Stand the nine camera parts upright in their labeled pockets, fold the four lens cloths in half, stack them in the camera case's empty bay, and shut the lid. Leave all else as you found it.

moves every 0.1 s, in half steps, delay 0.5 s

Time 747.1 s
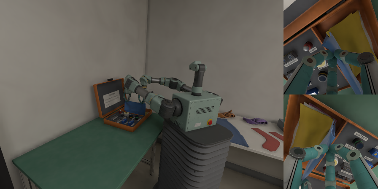C516 R506613560494600503454500411000t500486645i506500647m496501647e580559548 L466616581491599505545500589002t500516644i504501647m494501647e483555507

hold
hold
R504498498 L504498496
hold
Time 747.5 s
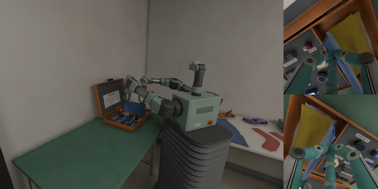C516 R507614561494600504456500410000t500486645i506500647m496501647e581559549 L466616581491599505544500590002t500516644i504501647m494501647e483555507

hold
hold
hold
hold
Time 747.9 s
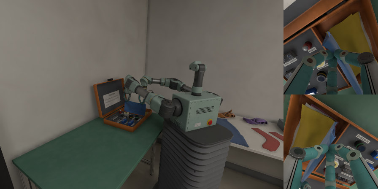C516 R507614562494600503456500410000t500486645i506500647m496501647e581560550 L466616581491599505544500590002t500516644i504501647m494501647e483555508

R506498500 L504498498
R507498501
R509498503500498500500 L506498500
R507498504 L507496501
R509496505 L507496504500498500500
R509496505 L507498504
R510498507 L506500503
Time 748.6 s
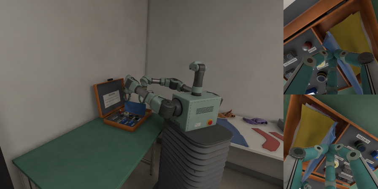C516 R507614562494600503456500410000t500486645i506501647m496501647e581560549 L466616581491599505544500590002t500516644i504501647m494501647e483555507

R509500505 L507500501
R506502500 L504500498
R503504494 L503502497
R500504489 L503502494499502501500
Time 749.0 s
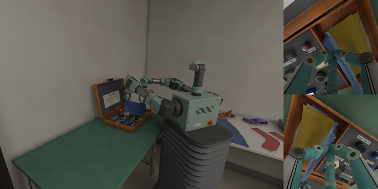C516 R508615563494600503457500410000t500486645i506501647m496501647e581560550 L467616582491599505543500590002t500516644i504501647m494501647e484555508

R498504487500502500500 L503504494
R500504489 L503502494
R500504489500504500500 L503502494501502501500
R501506490 L501502493501504501500
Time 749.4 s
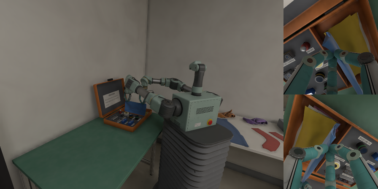C516 R508615564494600503457500410000t500486645i506501647m496501647e582560551 L467617582491599505543500590002t500516644i504501647m494501647e484556509

R501506490 L503504494
R501508493501502501500 L501504496501502499500
R501508493 L503506497
R501510496 L503506497
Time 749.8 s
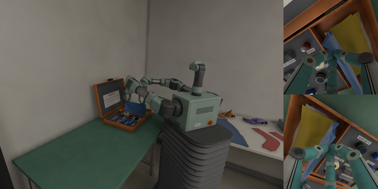C516 R508616562494600503456500410000t500486645i506500647m496501647e581561550 L467618582491599504544500590002t500516644i504501647m494501647e484556509

R503510497 L506506497
R504510496 L506506497503502500500
R504508496 L504506498
R506506497500502500500 L503504497
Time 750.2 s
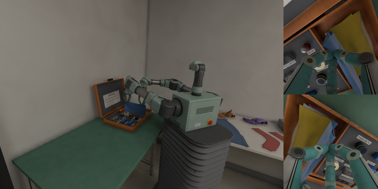C516 R507618561494600504455501411000t500486645i506500647m496501647e581561550 L467619582491599505545500589002t500516644i504501647m494501647e483557508

R504504498 L503502497
R504504498 L503502497
hold
hold
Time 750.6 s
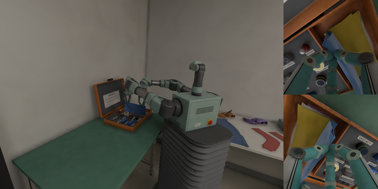C516 R507620561494600504455501411000t500486645i506500647m496501647e581563550 L467621582491599506546499589002t500516644i504501647m494501647e482558508

hold
hold
R504496496
R504494496
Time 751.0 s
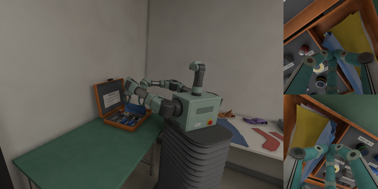C516 R507621561494600504454501411000t500486645i506500647m496501647e581564550 L467622582491599506546498589002t500516644i504501647m494501647e482558507

R504492496 L504494496
R503490497 L504492496
R503490497 L504490496499502501500
R503488497500502500500 L503490497
R503486494 L503490497
R503486494 L503490497
R503486494 L504490496
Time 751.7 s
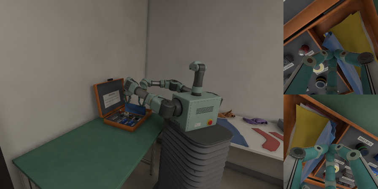C516 R507621560494600504454501411000t500486645i506500647m496501647e581564550 L467622582491599506546498589002t500516644i504501647m494501647e482558507

R504488496 L503490494
R504488496499502501500 L503492494499502501500
R503490497 L504492496
R503492497
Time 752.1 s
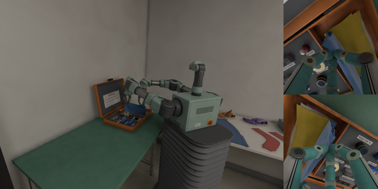C516 R506619560494600504453501412000t500486645i506500647m496501647e580563550 L467621581491599506547499588002t500516644i504501647m494501647e482558507

R503494497 L504494498
hold
hold
R504496498
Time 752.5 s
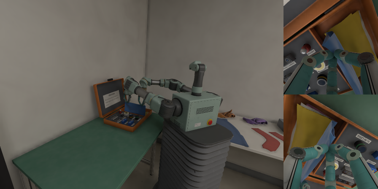C516 R506618560494600504453500412000t500486645i506500647m496501647e580562549 L466620581491599506547499588002t500516644i504501647m494501647e482557507

hold
hold
hold
hold
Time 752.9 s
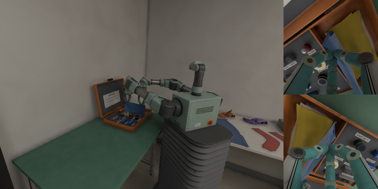C516 R506617559494600503452500412000t500486645i506500647m496501647e580561549 L467619581490599505548500588002t500516644i504501647m494501647e482557507

R506496497 L504494496
R506494497 L503492494
R504490498500498500500 L503488494500498500500
R506486500 L503486494
R506484500 L503482494
R506482500500496500500 L501480493500498500500
R506480500 L501476493500496500500
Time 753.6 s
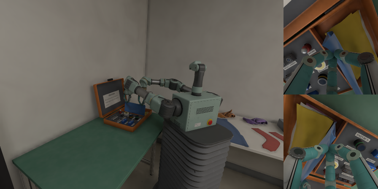C516 R506617559494600503452500412000t500486645i506500647m496501647e580561549 L467619581490599505548500588002t500516644i504501647m494501647e482557507

R504478498500496500500 L500474492
R504478498500496500500 L500472492500496500500
R504476498 L500472492500496500500
R506478500501496501500 L500476492500496500500
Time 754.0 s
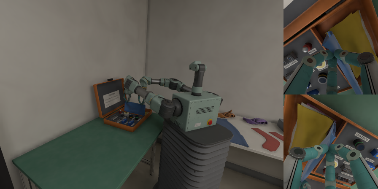C516 R506615560494600503453500412000t500486645i506500647m496501647e580560549 L466618581491599505547500588002t500516644i504501647m494501647e482556507

R506480500 L501478493500496500500
R506484500500496500500 L503480494
R506486500 L503484494
R504490498 L503488494499498501500
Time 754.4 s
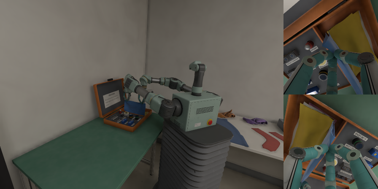C516 R506612560494600503455500411000t500486645i506500647m496501647e580558548 L466614580491599505545500589002t500516644i504501647m494501647e482554506

R504492498 L503490494
R506494497
hold
hold
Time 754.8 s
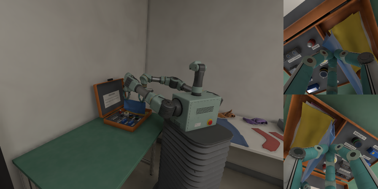C516 R506609560494600503457500410000t500486645i506501647m496501647e580556547 L465610579491599505543500590002t500516644i504501647m494501647e483552506

hold
hold
hold
hold
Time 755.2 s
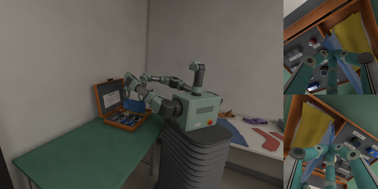C516 R506608560494600503458500409000t500486645i506501647m496501647e580556546 L465609579490599504542500591002t500516644i504501647m494501647e483551506

hold
L504498496
R503500497
R503500497500498500500 L503500494500498500500
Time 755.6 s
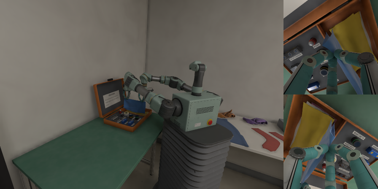C516 R506608560494600503458500409000t500486645i506501647m496501647e580556547 L465609579490599504542500591002t500516644i504501647m494501647e483551506

R504502496 L501500493
R504502496 L500502492500496500500
R504504496501496501500 L501502490
R503504494 L501504490500496500500
R504506496500496500500 L500504489
R504506498500498500500 L501504493503496500500
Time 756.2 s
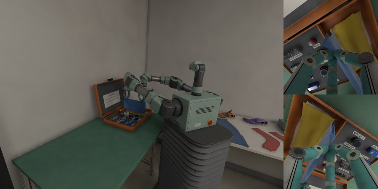C516 R506608560494600503458500409000t500486645i506501647m496501647e580556546 L465609578490599504542500591002t500516644i504501647m494501647e483551506

R506508500500498500500 L503506497
R507506501 L506506503
R509506503 L507506504
R509506505 L509506505
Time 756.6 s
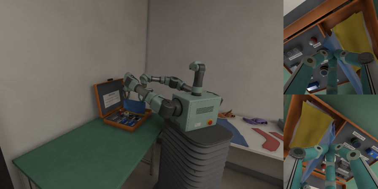C516 R506609560494600503460500409000t500486645i506501647m496501647e580556547 L465610578490599504541500591002t500516644i504501647m494501647e482551505

R509506505 L509506505
R507506504 L509506505
R507504504 L507504504501500499500
R507504504 L507504504
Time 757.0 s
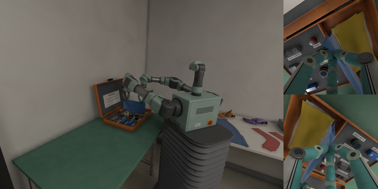C516 R506610560494600503461500408000t500486645i506501647m496501647e580557547 L464611577490599505539499592002t500516644i504501647m494501647e481552504

R509504503 L506504503
R507504501 L507504504
R507502501
L507500501
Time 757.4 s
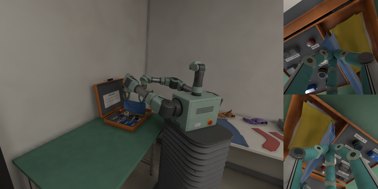C516 R507612561494600503461500408000t500486645i506501647m496501647e581558548 L465613578490599505539499592002t500516644i504501647m494501647e481553505

R506500500 L506500500501500501500
hold
hold
hold
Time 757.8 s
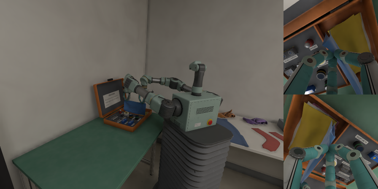C516 R507613562494600503461500408000t500486645i506501647m496501647e581559549 L466614580491599505539499592002t500516644i504501647m494501647e482554506

hold
hold
hold
hold
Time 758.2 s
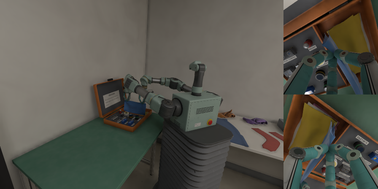C516 R507613562494600503461500408000t500486645i506501647m496501647e581559549 L466615580491599506539498592002t500516644i504501647m494501647e482554506

hold
hold
hold
hold
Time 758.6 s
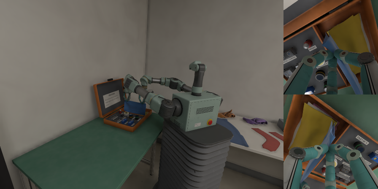C516 R507613562494600503461500408000t500486645i506501647m496501647e581559549 L466615580491599506539498592002t500516644i504501647m494501647e482554506

R504496496 L503496497500502500500
R503494494500502500500
R501494493500504500500 L503496497500504500500
R501494493 L503496497500504500500
R501494490501506501500 L503496497500506500500
R501492490
R500490489500506500500 L506496497500506500500
R501492490500506500500 L506496497500506500500
hold
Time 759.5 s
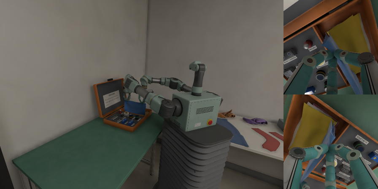C516 R507613562494600503460500408000t500486645i506501647m496501647e581559549 L466615580491599506540498592002t500516644i504501647m494501647e482554506

R504498496 L504498498
R506502503 L504500501
R509504505 L504502501
R509506505500498500500 L506502500500498500500
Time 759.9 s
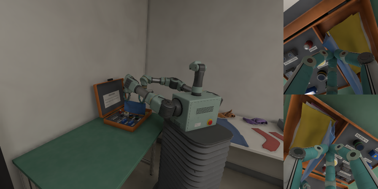C516 R507612561494600504458501409000t500486645i506500647m496501647e581558549 L466615580491599506543498590002t500516644i504501647m494501647e482554506

R509506505 L506502500
R507506504 L506502500
R509504505500498500500 L506502500501498501500
R507504504 L506500500
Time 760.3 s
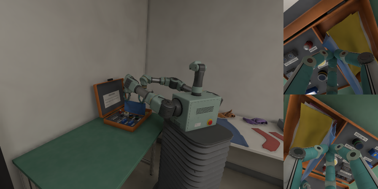C516 R506612560494600504456501410000t500486645i506500647m496501647e580558548 L466615580492599506544498590002t500516644i504501647m494501647e482554506

R507504504 L506500500
R507502501500498500500 L504500498500498500500
R507502501 L504500498
R507500501
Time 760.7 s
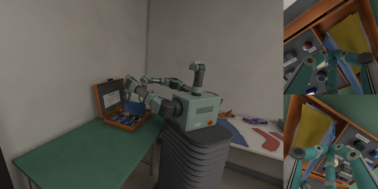C516 R507614561494600504457501410000t500486645i506500647m496501647e581559549 L466616581492599506544498590002t500516644i504501647m494501647e482555507

hold
hold
hold
hold
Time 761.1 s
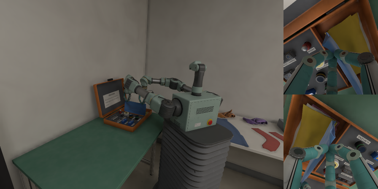C516 R507615562494600504457501410000t500486645i506500647m496501647e581559550 L467616581491599506543498590002t500516644i504501647m494501647e482555507

hold
hold
hold
hold
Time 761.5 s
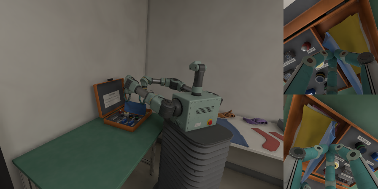C516 R508615563494600503458501409000t500486645i506500647m496501647e582560550 L467616581491599506542498591002t500516644i504501647m494501647e482555507

hold
R504498496
R504500496 L503500497
R504502496 L503502497
R503504497 L504504496
R501504496 L504504496
R503506494 L504504496
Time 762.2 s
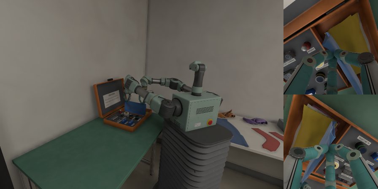C516 R508615563494600504458501409000t500486645i506501647m496501647e582560550 L467616581491599506542498591002t500516644i504501647m494501647e483555507

R503506494501502501500 L503506497
R504508496 L504506498
R504508498 L504508498
R506508500 L506506500
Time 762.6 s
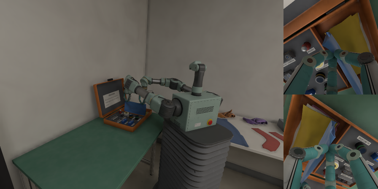C516 R508616562494600503458501409000t500486645i506500647m496501647e581560550 L467617581491599506542498591002t500516644i504501647m494501647e482556507

R507510501 L506508500503502500500
R507510501501500499500 L504506501
R507508501 L504506498
R506506500 L504504498
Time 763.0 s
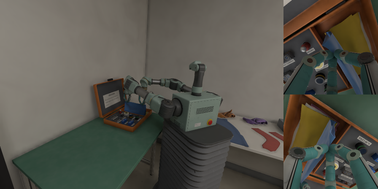C516 R507617562494600504457501410000t500486645i506500647m496501647e581561550 L467619581491599506542498591002t500516644i504501647m494501647e482556507

R506504500 L504504498
R506504500 L506502500
Re493516499 L506502500
R504502498
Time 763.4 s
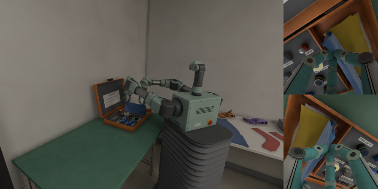C516 R508619562494600504457501410000t500486645i506500647m496501647e582562551 L467620582492599507543497590002t500516644i504501647m494501647e481557507

R504500498
hold
hold
hold
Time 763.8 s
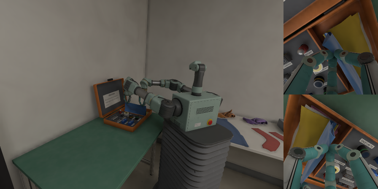C516 R508620563494600505457502410000t500486645i506500647m496501647e582563551 L467622582492599507543497590002t500516644i504501647m494501647e481558507

R504498498 L504498498
R506500500 L506500500501500499500
R506502503 L506502503
R507504504 L506504503503498500500
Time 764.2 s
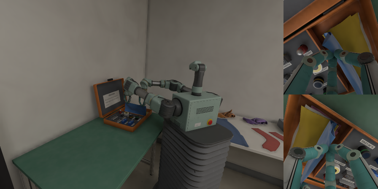C516 R508621563494600505457502410000t500486645i506500647m496501647e582564552 L467622582492599507543497590002t500516644i504501647m494501647e481558507

R507506507501500499500 L506506503
R510508507503498500500 L507506504503498500500
R509510508 L509508505503500500500
R510510510503498500500 L510508507503500500500
R510512510 L510510507503500500500
R512512511 L510510507503498500500
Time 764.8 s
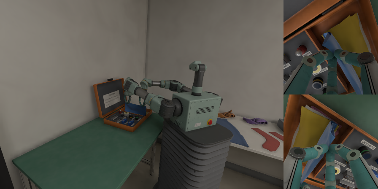C516 R508622563494600505457502410000t500486645i506500647m496501647e582565552 L468623583492599508543496590002t500516644i504501647m494501647e482559508

R512512511501500499500 L509512508506498500500
R512512511 L509512508
R510512510503498500500 L509512508
R510512510503498500500 L510510507503498500500
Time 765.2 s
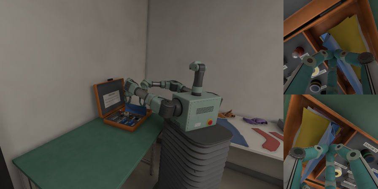C516 R509624565495600506458503409000t500486645i506500647m496501647e583566553 L468624584492599510542495590002t500516644i504501647m494501647e482560508

R512510511503498500500 L512508508506498500500
R512510511 L512510508
R512510511504498498500 L509510508
R510512510 L507510507503498500500
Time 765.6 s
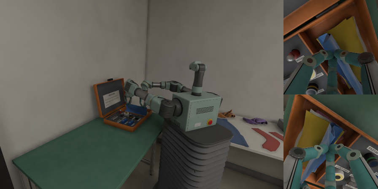C516 R510626567496600507458504409000t500486645i506500647m496501647e583567554 L469627586492599512542492591002t500516644i504501647m494501647e482562508

R510512512 L509510508504498498500
R510512512503500500500 L510510507506498500500
R510510512503500500500 L510510507
R512510511504498498500 L510510507506500500500
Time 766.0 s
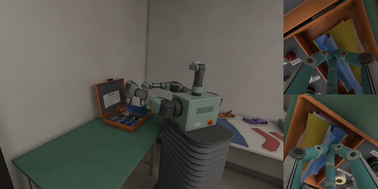C516 R511628569496600508459505409000t500486645i506500647m496501647e585568555 L470629588493599514541491591002t500516644i504501647m494501647e482563509

R512510511 L509510508
R512512511 L509510508504498498500
R510512510503498500500 L509510508504498498500
R510512510504498498500 L510510507506498500500
